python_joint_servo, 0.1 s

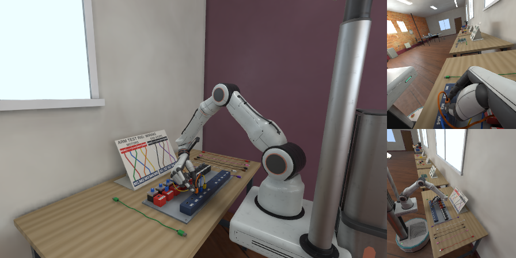R joints 17 44 95 -114 -110 119, 435 -4 84, -71 10 -70, 15 99 -1, 1, tips 19 50 177, 24 81 179, 9 64 89, -14 61 79, -31 59 72. Torso joints 520. Base. Camera 6 700 533, 52 -83 -19, -85 -53 2
arm.servo_j([0.292, 0.771, 1.652, -1.987, -1.912, 2.082])
arm.gripper.move(0.001)
arm.move_thumb(0.019, 0.050, 0.177)
arm.move_index(0.024, 0.081, 0.179)
arm.move_middle(0.009, 0.064, 0.089)
arm.move_ring(-0.014, 0.061, 0.079)
arm.move_little(-0.031, 0.059, 0.072)
torso.move(0.520)
base.move(0.000, 0.000, 0.000)

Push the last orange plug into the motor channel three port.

arm.servo_j([0.293, 0.756, 1.661, -1.984, -1.919, 2.087])
arm.gripper.move(0.000)
arm.move_thumb(0.023, 0.076, 0.168)
arm.move_index(0.027, 0.056, 0.169)
arm.move_middle(0.009, 0.063, 0.090)
arm.move_ring(-0.015, 0.061, 0.079)
